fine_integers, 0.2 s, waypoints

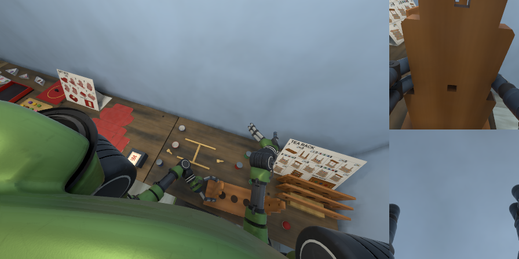R 565 -216 1149, 94 19 -29, -13 97 20, 126, tips 0 -75 146, 12 74 147, -12 74 147. L 213 -65 935, 6 -98 -21, -100 -6 0, 84, tips 0 49 145, 12 -51 147, -12 -51 146. Base. Camera 95 22 1770, 48 17 -86, 33 -94 0
56500,-21595,114920,130,18766,2827,12610,0,-7489,14557,1151,7369,14672,-1152,7371,14671,21255,-6486,93536,14145,-13300,11412,8354,0,4932,14490,1152,-5129,14653,-1151,-5135,14624,0,0,0

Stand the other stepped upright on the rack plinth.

56521,-21662,114919,130,18765,2828,12610,0,-7483,14560,1151,7360,14675,-1152,7360,14675,21202,-6411,91138,14241,-13267,11411,6892,0,1909,14037,1152,-2437,14454,-1152,-2444,14424,27,30,-3
